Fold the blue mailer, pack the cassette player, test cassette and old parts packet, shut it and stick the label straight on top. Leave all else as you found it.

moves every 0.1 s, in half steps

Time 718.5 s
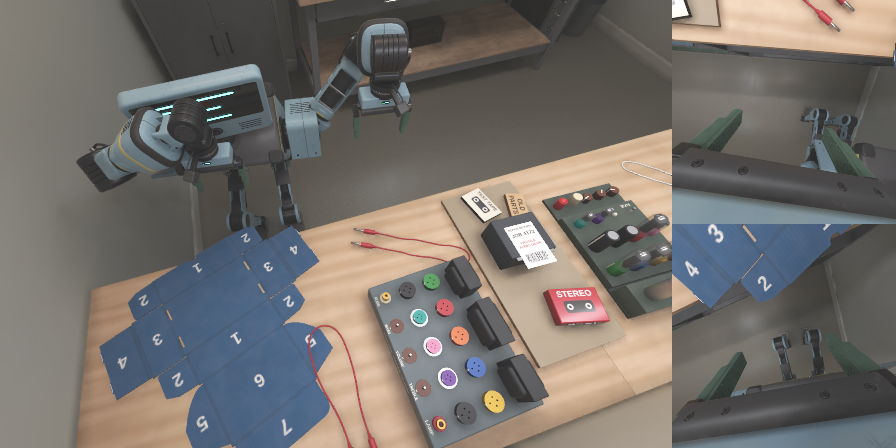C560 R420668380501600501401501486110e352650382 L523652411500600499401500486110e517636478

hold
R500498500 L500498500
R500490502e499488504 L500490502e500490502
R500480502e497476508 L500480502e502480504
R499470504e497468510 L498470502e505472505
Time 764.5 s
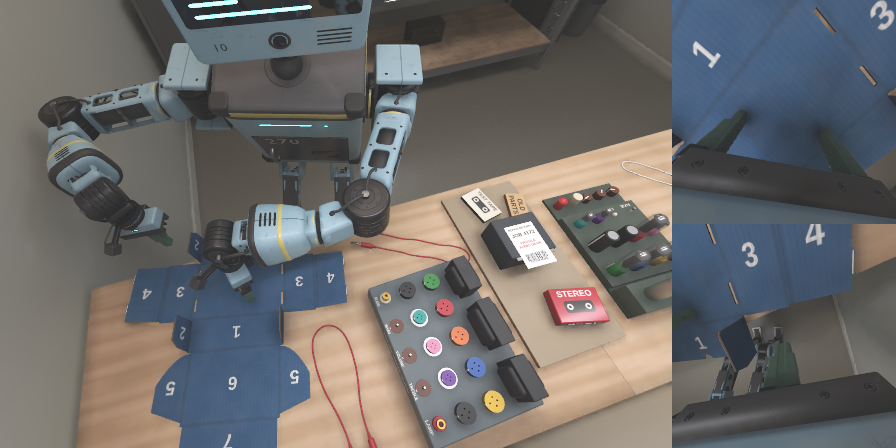C560 R381688349517599501402517491000e326637409 L432699324491599494442500582100e511638342

hold
hold
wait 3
R497500494
hold
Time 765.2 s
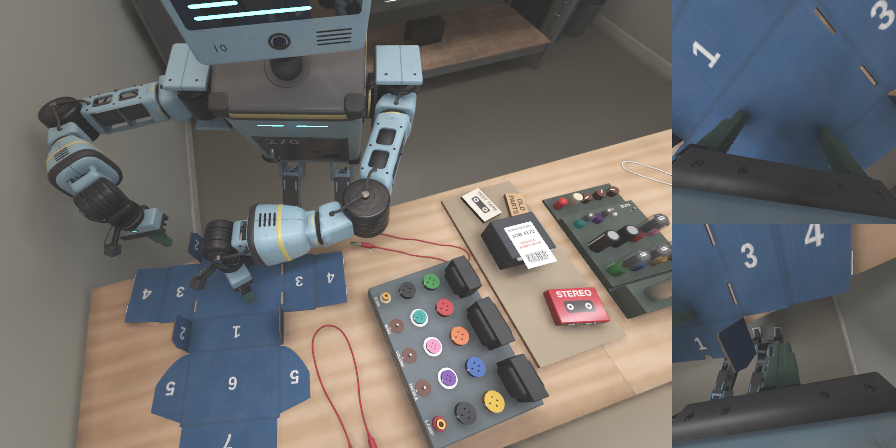C560 R381688348517599501402517491000e326637409 L432699324491599494442500582100e511638342

hold
hold
R517506524504502499500
R537510550506502499500
R541512553504502501500
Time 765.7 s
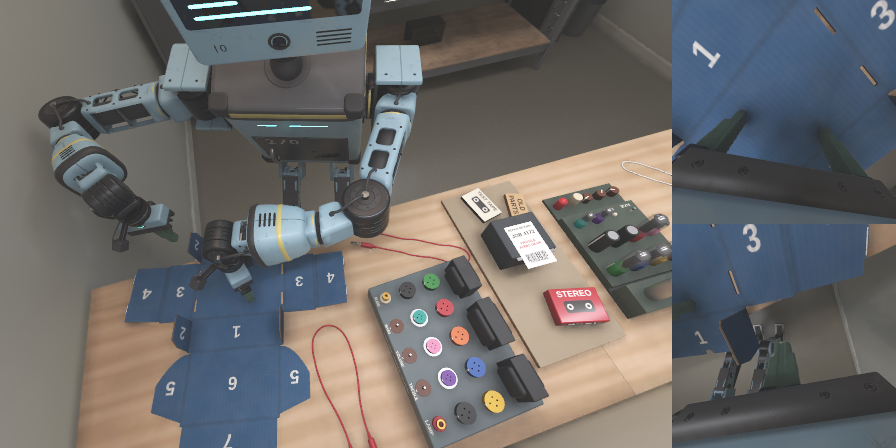C560 R385689354517598503402518492000e326637411 L432699324491599494442500582100e511638342

R540510543504502501500
R549510532506502499500
R555510519506500499500
R536504495
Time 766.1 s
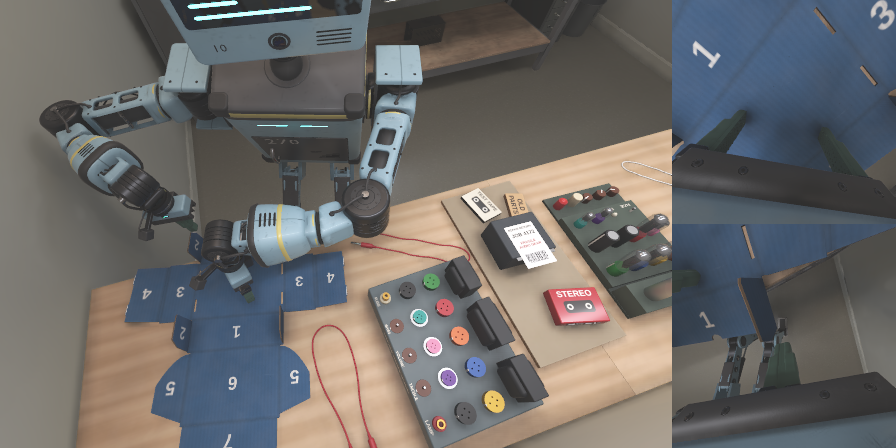C560 R396691362517598506402517494000e327639406 L432699324491599494442500582100e511638342

R513494472e510500468
R503478463e510490470
R501464464
R502462453 L500530500
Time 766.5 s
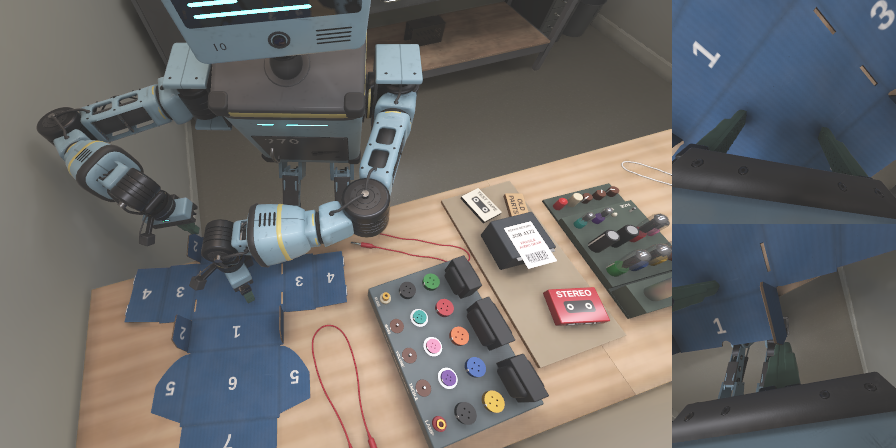C560 R398687356517598508402517494000e329638400 L432699324491599494442500582100e511638342

R503466445
R502476439496492499500
R502484437496484499500
R502492437494476499500
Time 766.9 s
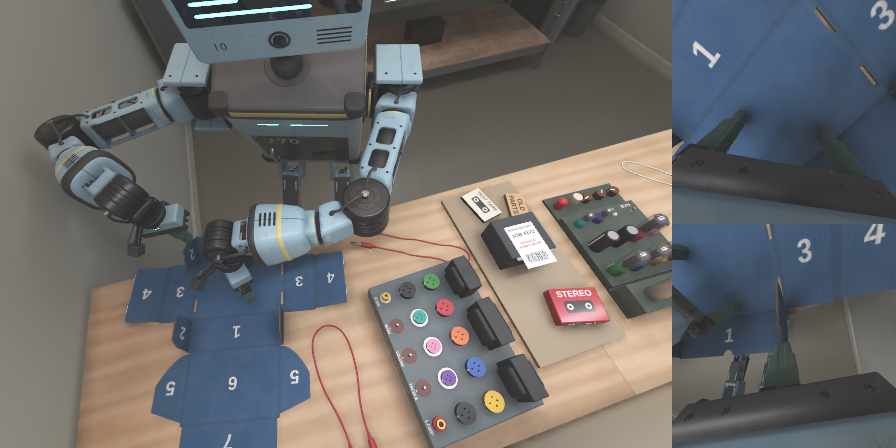C560 R399680346517598508402518488000e333637391 L432699324491599494442500582100e511638342

R500500439494468499500
R500508441494464497500
R501514443492464497500
R499522446492464497500
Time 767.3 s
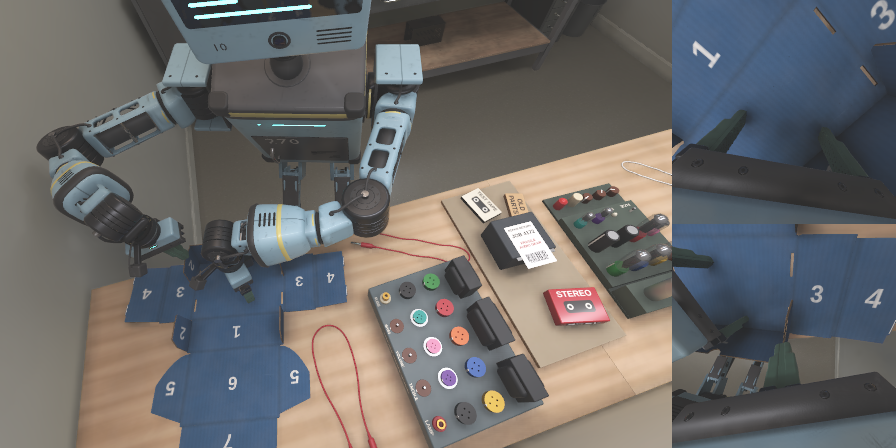C560 R399680334517598507409518462000e337639384 L432699324491599494442500582100e511638342

R498526450494466497500
R498520468496480499500e510500485
R498510486498494500500
R497484494500504500500
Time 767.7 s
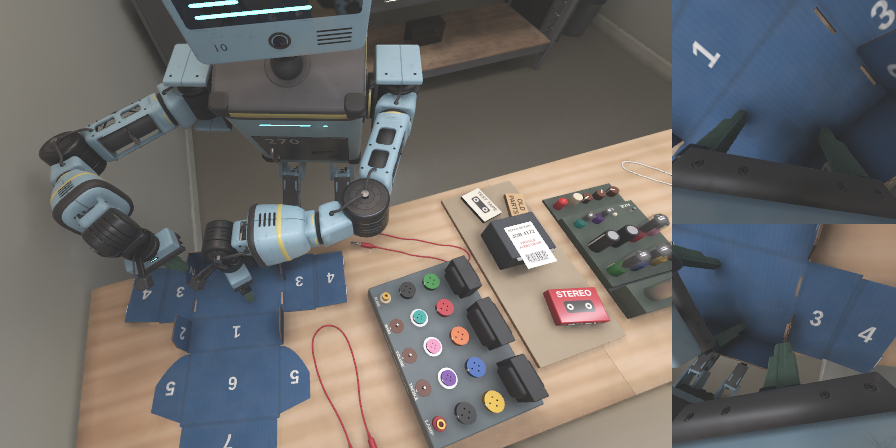C560 R399682328517598507417518448000e339639380 L432699324491599494442500582100e511639342

R497460494500510502500
R498462484498512502500
R502480466498514500500
R502496435496518499500
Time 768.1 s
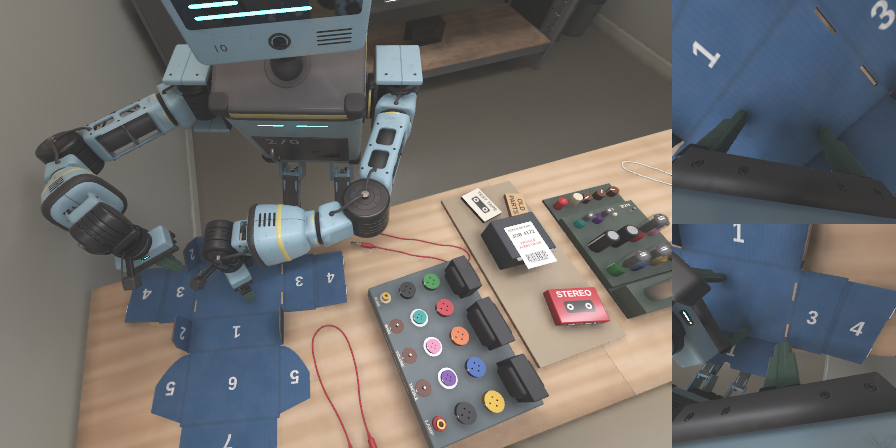C560 R399675325517598505412517455000e341637378 L432699324491599494442500582100e511638342

R505504411494522499500
R505506402494524499500
R505506400494526499500e543494456
R503508399494526499500e547492456
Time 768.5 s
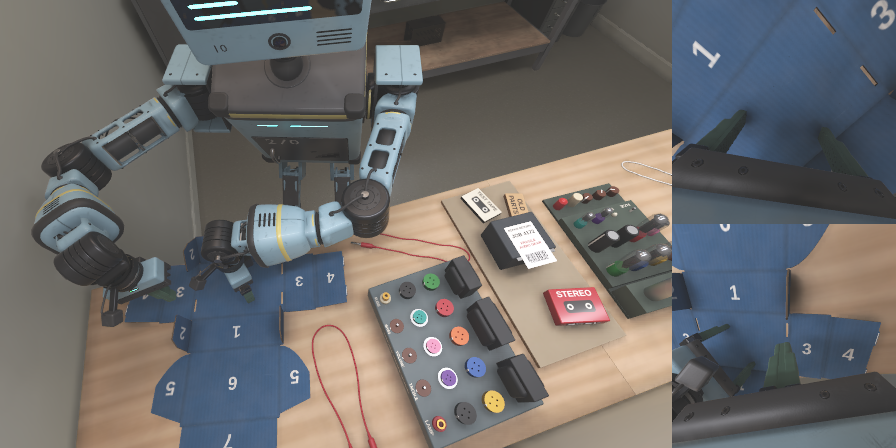C560 R401676305518598498406517471000e349637368 L432699324491599494442500582100e511638342

R503506399494526499500e553494455
R505508400494526499500e557498456
R504506407494524499500e559494458
R500506441496514499500
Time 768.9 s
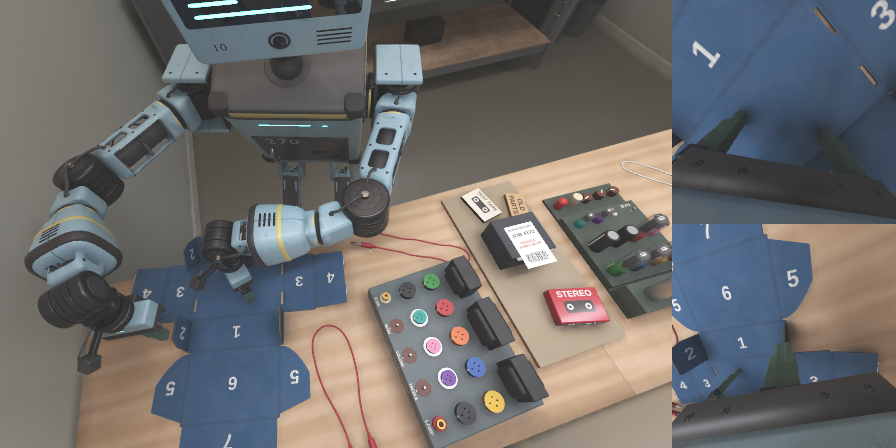C560 R401677284518598491402517489000e362635358 L432699324491599494442500582100e511638342

R499502478
hold
hold
hold
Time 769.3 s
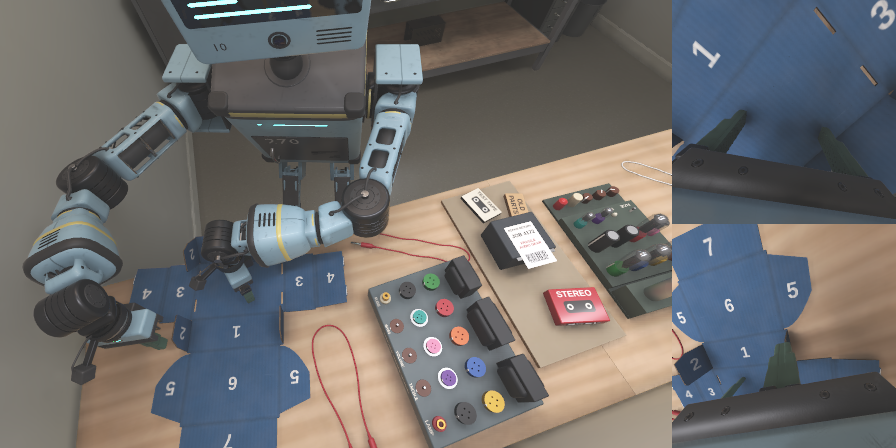C560 R402677282518598490402518491000e364635357 L432699324491599494442500582100e511638342

hold
R499504496
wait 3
R502532488498500500500
R507560477496500501500
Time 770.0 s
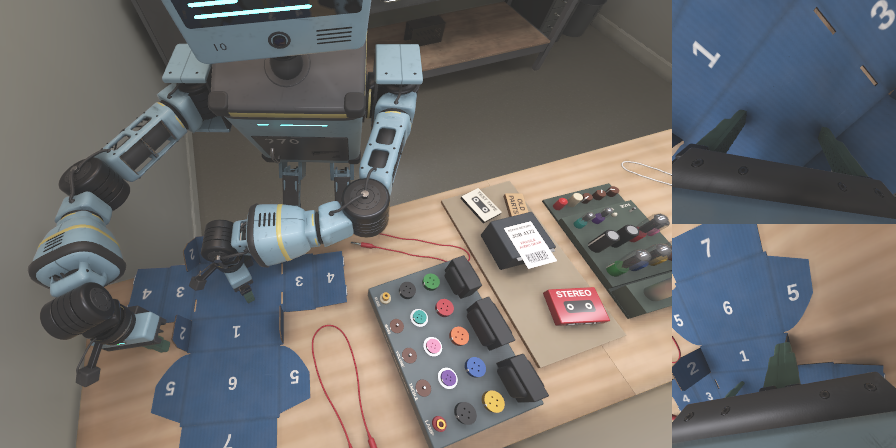C560 R402682280518598489402517490000e364636357 L432699324491599494442500582100e511638342

R511572474496498501500
R509564477494498499500
R504540498
R496508519
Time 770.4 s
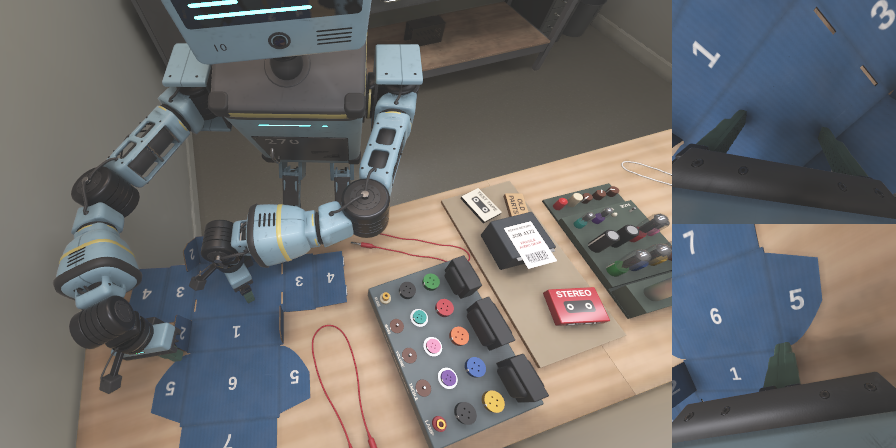C560 R404692278518597486402517489000e366643357 L432699324491599494442500582100e511638342

R495482525498500500500
R497470525498500500500
R496468531498500500500e466482521
R495470539498500500500
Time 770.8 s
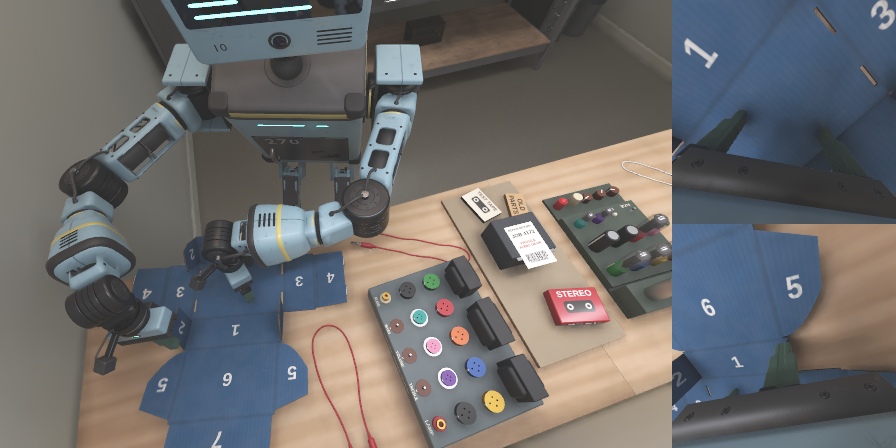C560 R404684284518597482402516489000e359640361 L432699324491599494442500582100e511638342

R494476545498498500500
R494484549498494500500
R495490551498484502500
R495498551497474504500
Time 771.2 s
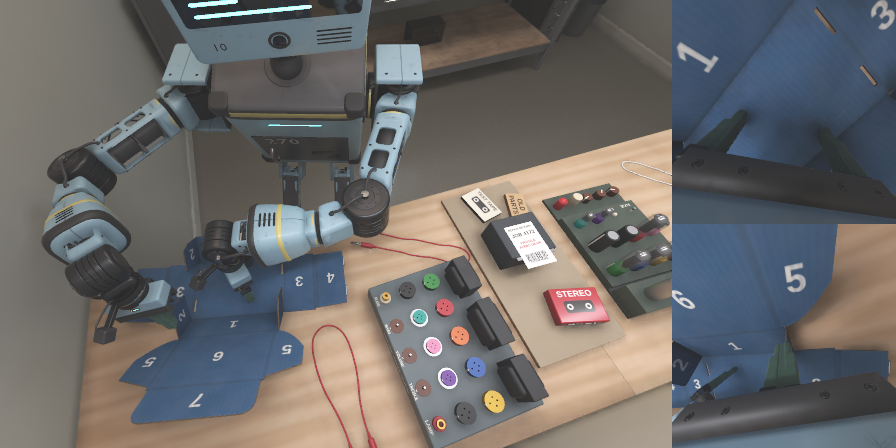C560 R403679294519596479403515480000e351639367 L432699324491599494442500582100e511638342

R497506551495470507500
R496512549495468507500
R496518547495468507500
R496522547495468507500
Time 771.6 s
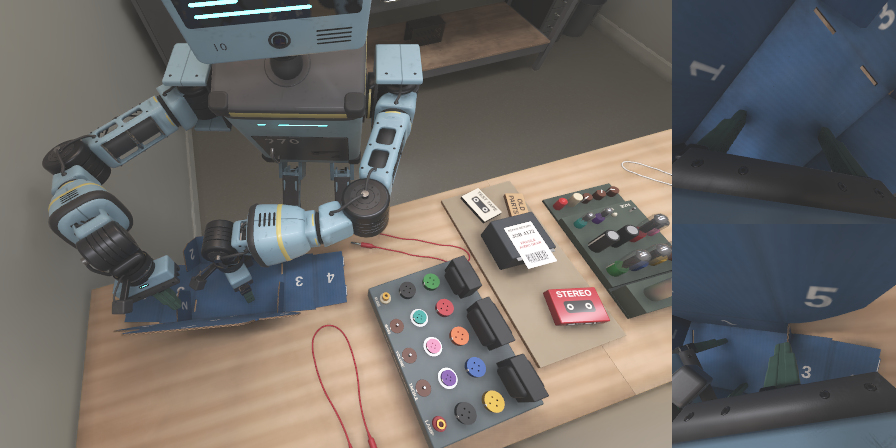C560 R403679305519595477410507457000e344639374 L432699324491599494442500582100e511638342

R498528545493470507500e474502532
R497532541495474505500
R497526525498484502500
R497522510502494502500 L502524500
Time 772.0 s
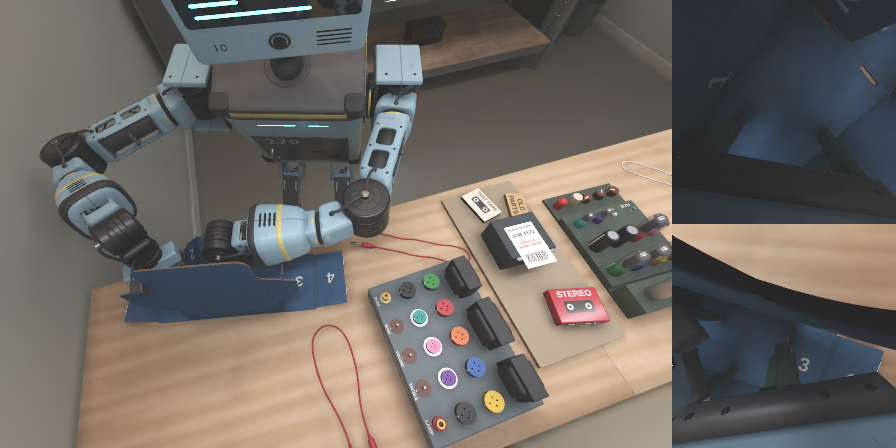C560 R403682311520595474417502444000e340640380 L432699324491599494442500582100e511638342

L502490502e502484498
L507450507500504498490
L516424526500514498500
L527428549501524496500
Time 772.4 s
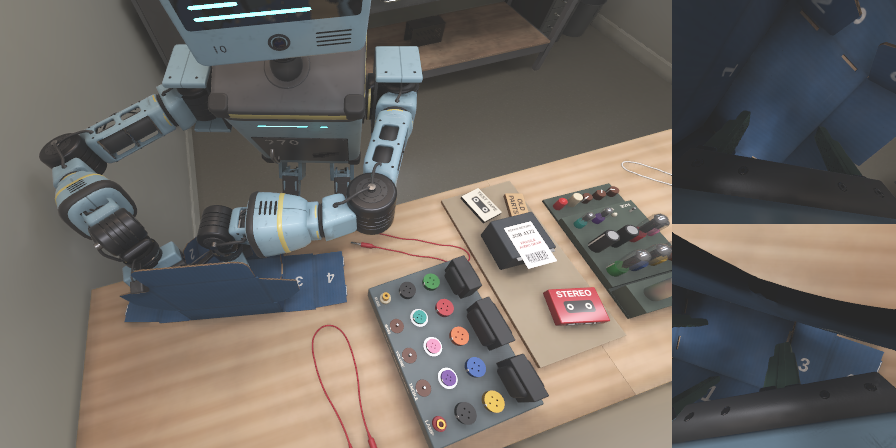C560 R403682311520595474417502444000e339640380 L434688328492600495449501586090e514632341

L535438564503530494500
L541444569503534494500e532464496
L552460558503534494500e544468496
L564476542505534491500
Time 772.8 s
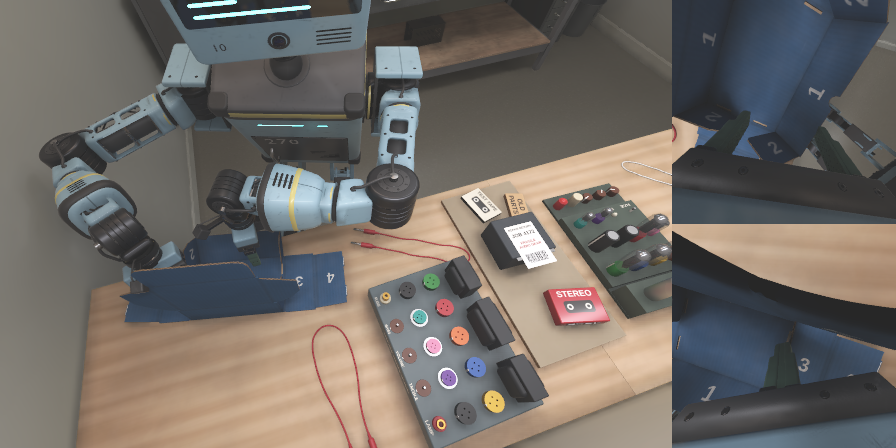C560 R403682311520595474417502444000e339639380 L445678342496600497472501596090e522625340

L581490530505534491500
L589500521503534494500
L560504510503522496500
hold
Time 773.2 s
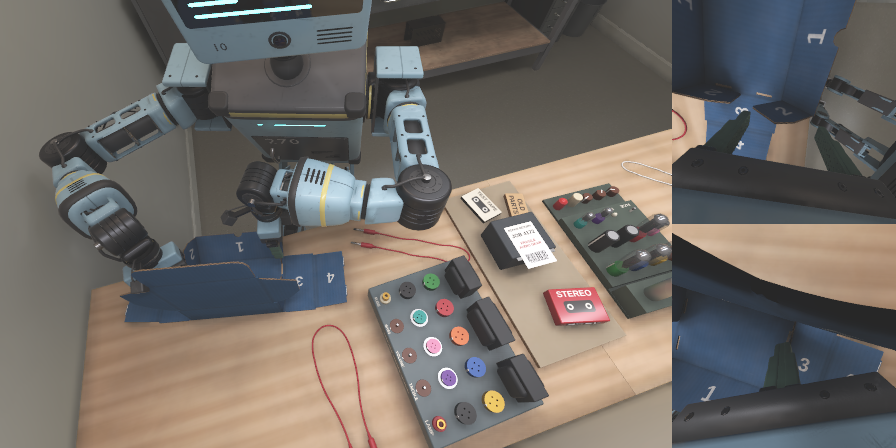C560 R403682311519595474417502444000e339639381 L459677346499600500491500600090e535625339

hold
L498502498
hold
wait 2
L498502496
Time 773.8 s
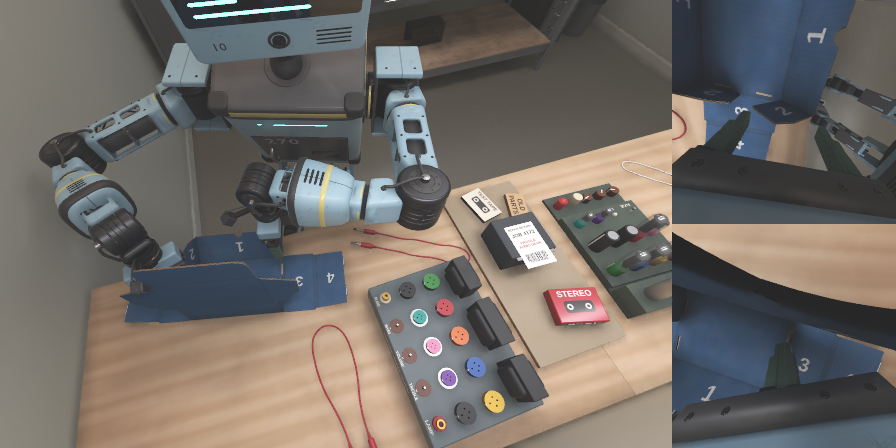C560 R403682311520595474417502444000e339639380 L459677345500600500491500600090e535625339

hold
hold
hold
L499504478
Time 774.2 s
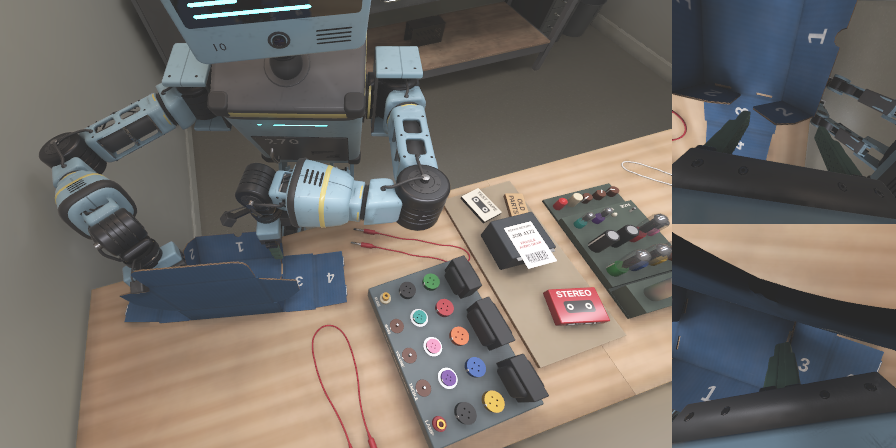C560 R403682311520595474417502444000e339639380 L459677345500600500491500600090e535625339

L501506458
L501508460
L500510472
L500504470498500500500
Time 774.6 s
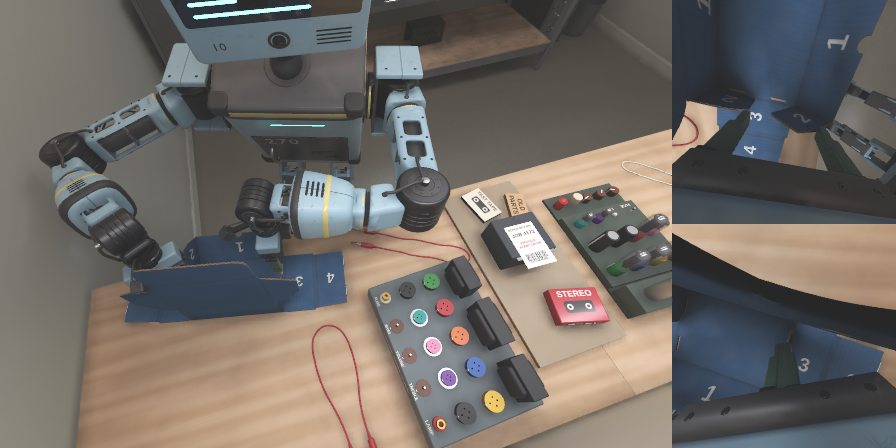C560 R403682311520595474417502444000e339639380 L459679337500600501491499600090e536626339

L503500461498500500467
L503506457
L503516461e502500500
L503528461
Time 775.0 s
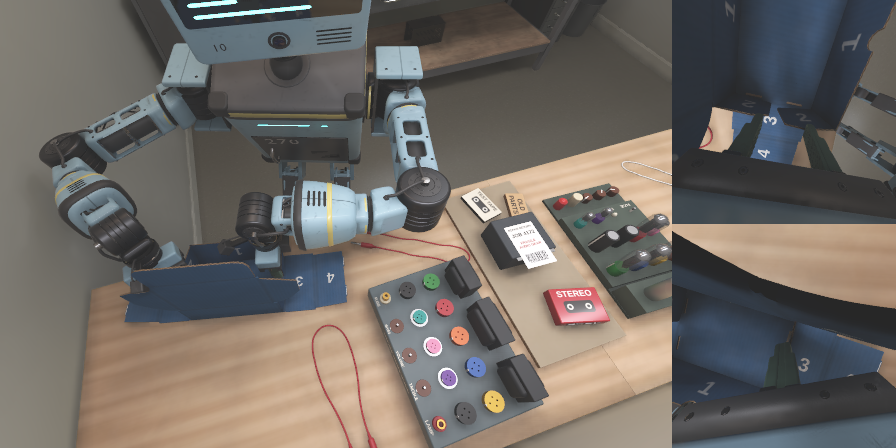C560 R403682311520595474417502444000e339639380 L460679330500600500491500600057e536626339

L503534463
L501530478
hold
hold
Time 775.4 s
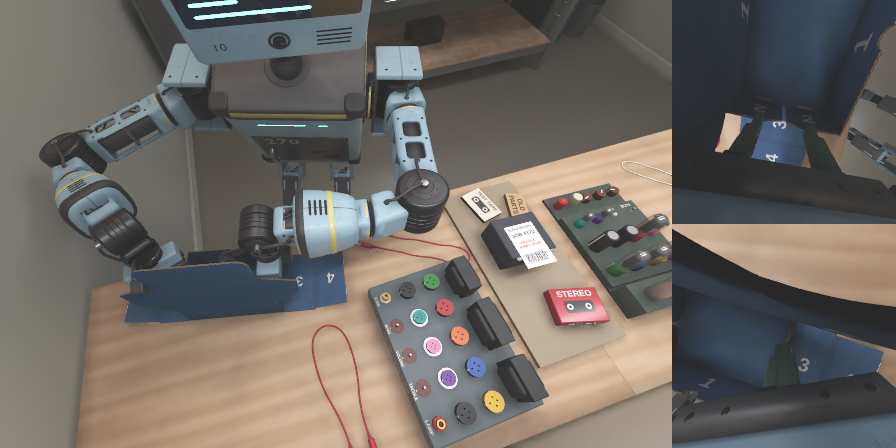C560 R403682311520595474417502444000e339640380 L460682324499600500491500600056e536628339

R491500507504502501500
R479484513502506502500
R447482509498516500500
R414496505496526499500
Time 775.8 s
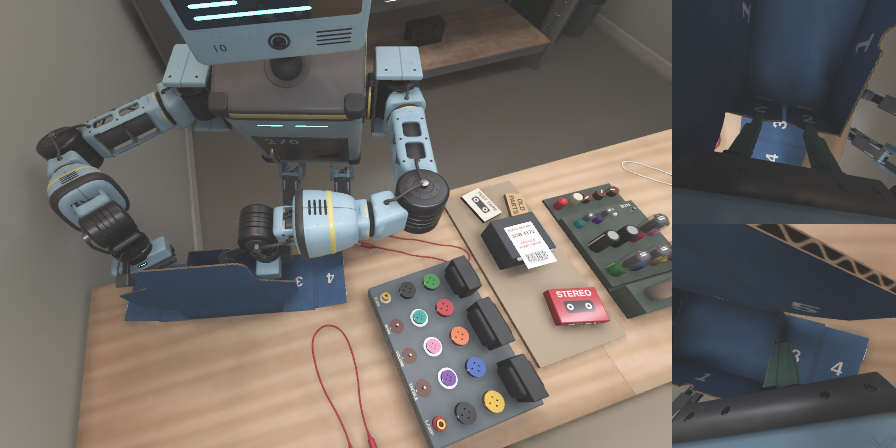C560 R397679313517595473414501449000e337638384 L460682324500600500491500600056e536628339

R397508501496532499500
R393512502496534499500 L498516502502502498513
R397522499494534499500 L498514502
R401536497494532499500 L498516502500500500500
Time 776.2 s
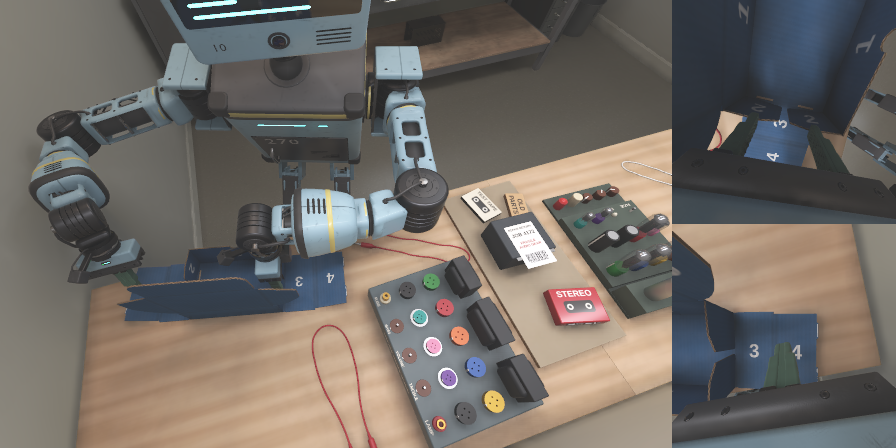C560 R374682314511593465404501472000e330638399 L460681324500600499491501600068e535627339

R402544493496532499500 L501518504
R408542494496532501500
R443526497496520501500
R482508498
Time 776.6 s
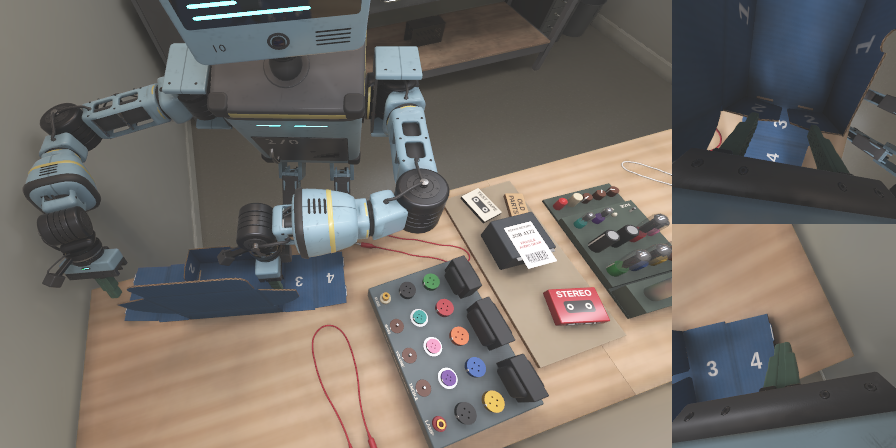C560 R355690313503592461400501493000e327639407 L460681324500600499491501600069e536627339

hold
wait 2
R500502500
R500502502
R500500502
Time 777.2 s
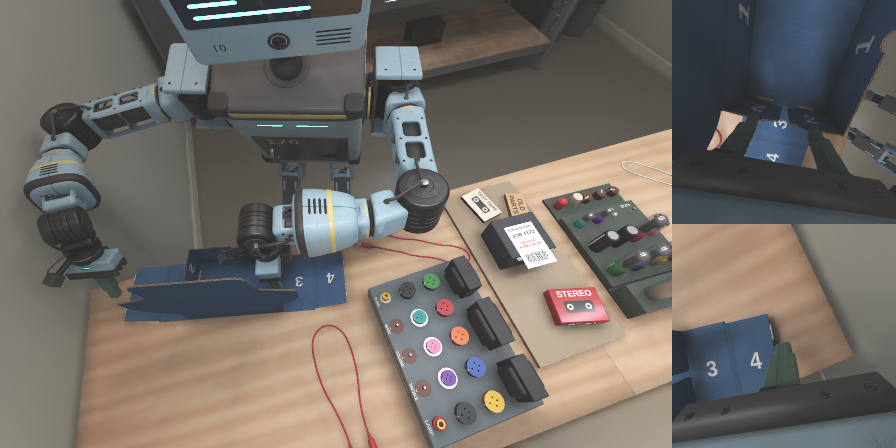C560 R356690314503592461400500493000e327639407 L460681324499600499491501600069e536627339

hold
hold
hold
R499526496498500500500e500500500
R499550494498498500500e500504500
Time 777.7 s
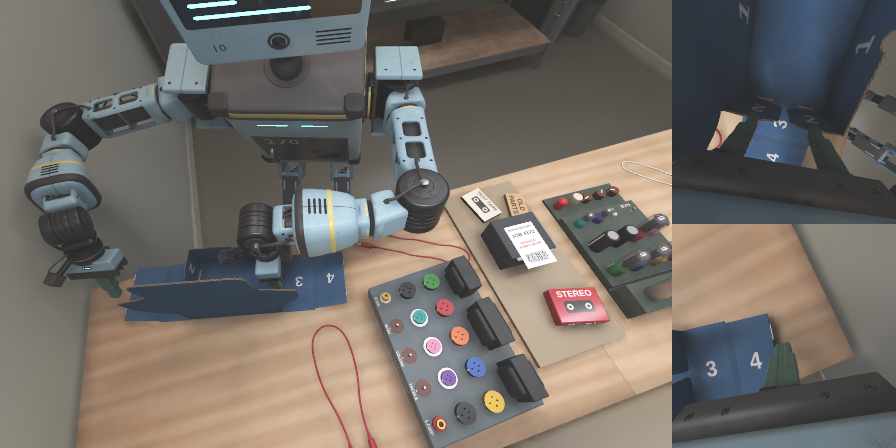C560 R356692314503592460400500493000e327639407 L460681324499600499491501600069e536627339

R499550496
R502536500
R510518501
R520500501
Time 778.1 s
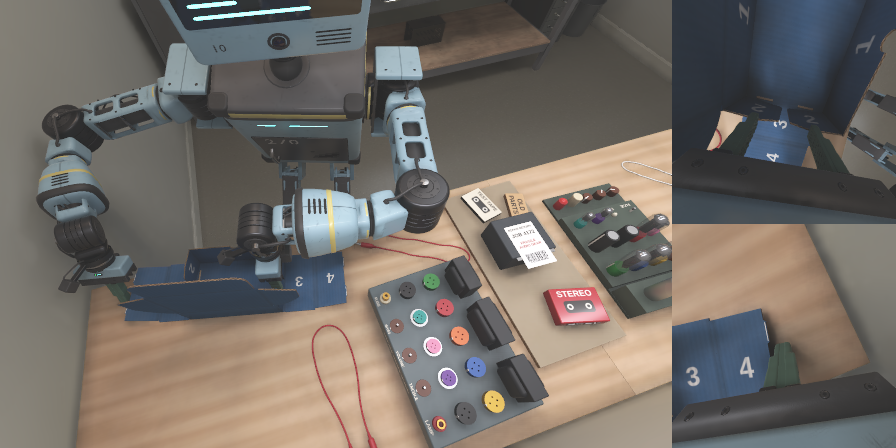C560 R356700313503592460400500492000e327641406 L460681324499600499491501600069e536627339

R524486501
R518470500
R524458501
R528450500500498498515
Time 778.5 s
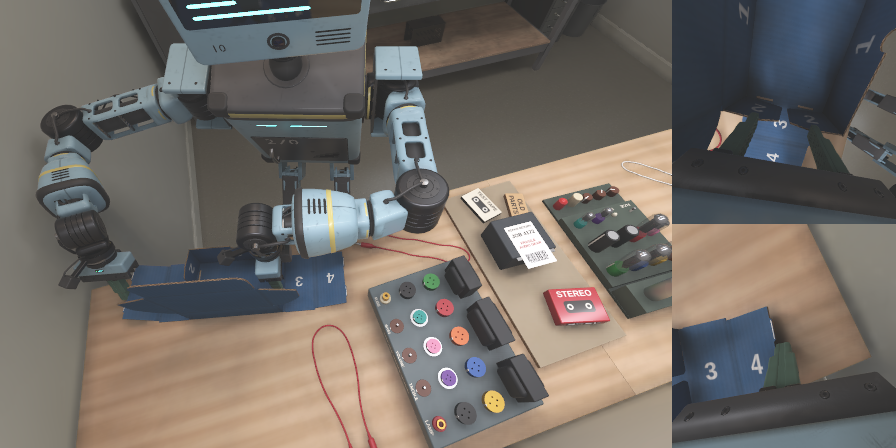C560 R360694314503592460400499492000e327640406 L460681324500600499491501600069e536627339

R533444502
R536438501500500500540
R543440503
R545442502500498500536
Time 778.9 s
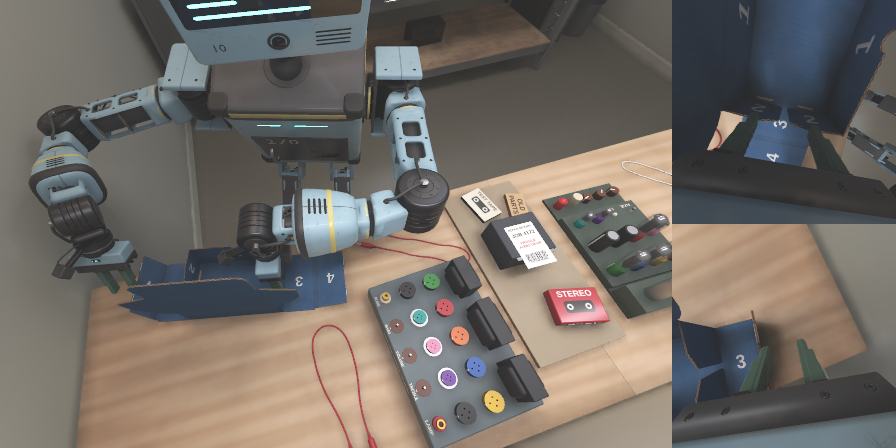C560 R366682314503591460400500492036e328638403 L460681324500600499491501600069e536627339

R545454502
R549466502500498498536e509488475
R552486499498494484500
R554502497496488472500
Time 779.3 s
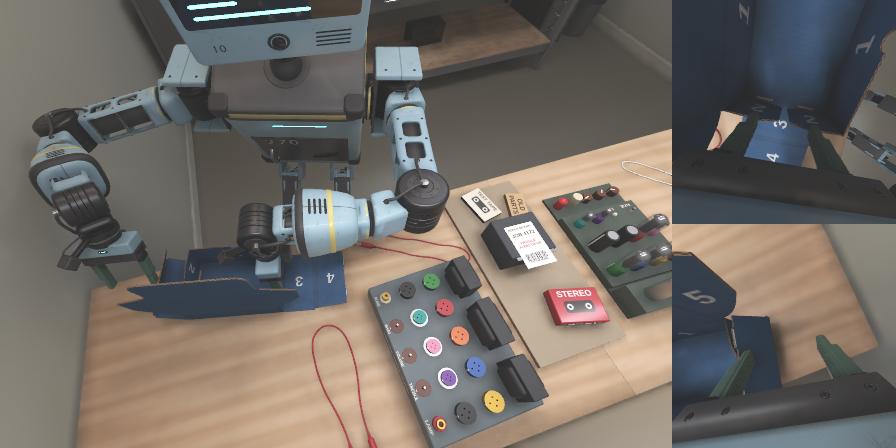C560 R378673315508591459401504489090e330636398 L460681324499600499491501600069e536628339

R556514499498486468500
R558518498500486468500
R538512499501490480500
hold
